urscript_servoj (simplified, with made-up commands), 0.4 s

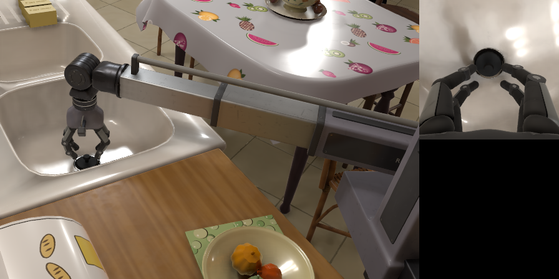R joints -69 209 209 1 -90 -21, 367 839 754, -1 0 -100, 0 100 0, 43, tips 18 -29 147, 18 30 147, -18 29 147, -18 -29 147. Torso joints 670. Camera -678 728 1637, 77 -16 -62, -11 -99 12
servoj([-1.2057, 0.209, 0.209, 0.0132, -1.5747, -0.3648])
rq_move(168)
set_thumb([0.018, -0.029, 0.147])
set_index([0.018, 0.030, 0.147])
set_middle([-0.018, 0.029, 0.147])
set_ring([-0.018, -0.029, 0.147])
set_torso([0.670])

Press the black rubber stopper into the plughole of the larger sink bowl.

set_index([0.018, 0.029, 0.147])
set_torso([0.694])
